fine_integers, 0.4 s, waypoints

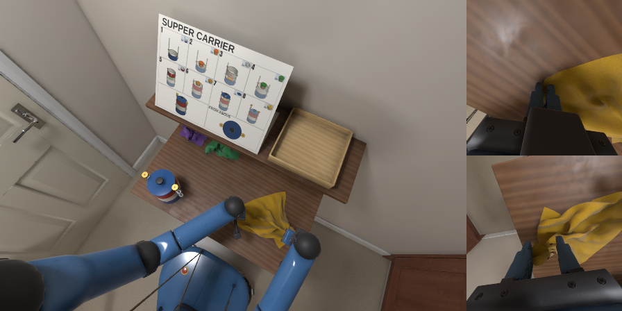R 449 -240 112, 14 0 -99, 0 100 0, 41. L 434 4 13, 0 0 -100, 45 -90 0, 9. Base. Camera 293 -51 1037, 36 17 -92, 47 -88 2
44898,-24001,11196,-45,30027,3,4109,43399,446,1325,30575,7180,13,939,0,0,0

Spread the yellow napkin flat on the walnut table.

44956,-24002,11169,-52,30038,30,4109,43256,568,899,30659,7199,-98,841,-4,-5,-2
